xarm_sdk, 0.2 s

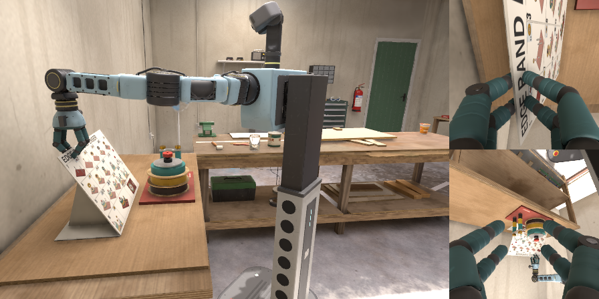R 389 -333 1167, 7 67 -74, -99 11 0, 46, tips 19 -31 131, 19 31 131, -19 30 131, -19 -31 131. L 386 655 1086, -1 -1 -100, -72 -69 1, 0, tips 19 4 129, 19 -9 131, -19 -7 131, -19 7 130. Base. Camera -480 1018 1322, 58 -77 -26, -80 -60 2
right.set_servo_cartesian([388.5, -332.6, 1166.8, 179.6, 42.0, -96.6])
right.set_gripper_position(348)
right.move_thumb(18.8, -31.0, 130.7)
right.move_index(18.6, 30.9, 130.9)
right.move_middle(-18.6, 30.5, 130.9)
right.move_ring(-18.6, -30.6, 131.1)
left.set_servo_cartesian([385.6, 654.9, 1085.7, 179.2, 0.1, -46.3])
left.set_gripper_position(0)
left.move_thumb(19.0, 4.4, 129.0)
left.move_index(18.6, -8.5, 131.1)
left.move_middle(-18.6, -7.0, 130.6)
left.move_ring(-18.6, 6.7, 130.3)
base.move(0.0, 0.0, 0.0)

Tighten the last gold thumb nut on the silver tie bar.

right.set_servo_cartesian([388.4, -332.8, 1166.8, 179.6, 42.0, -96.6])
right.set_gripper_position(349)
right.move_thumb(18.9, -30.8, 130.7)
right.move_index(18.6, 30.8, 131.0)
right.move_middle(-18.6, 30.2, 130.5)
right.move_ring(-18.6, -30.6, 131.2)
left.set_servo_cartesian([385.9, 655.3, 1085.9, 179.7, 0.2, -46.7])
left.move_thumb(19.0, 1.9, 127.6)
left.move_index(18.6, -2.6, 128.1)
left.move_middle(-18.6, -1.6, 127.6)
left.move_ring(-18.6, 1.8, 127.8)
